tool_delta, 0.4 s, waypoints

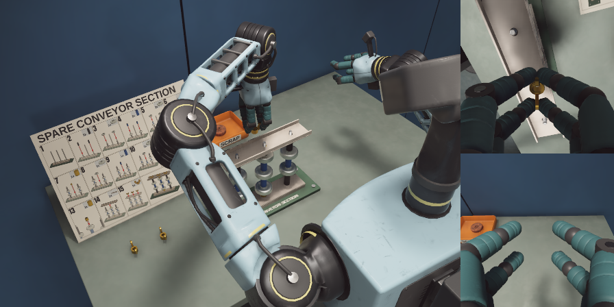R 280 649 1034, -47 44 77, 86 0 52, 30, tips 19 -23 131, 19 23 131, -19 24 131, -19 -23 131. L 33 666 821, -1 100 -1, -25 1 97, 0, tips 19 7 131, 19 -8 131, -19 -7 131, -19 7 131. Base. Camera 941, -2 68 74, 100 4 0

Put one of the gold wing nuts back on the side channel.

R500501500500500500499t500500500i500500500m500500500r500500500 L407514504500499468500t500490496i500516492m500515493r500485493 B500500500
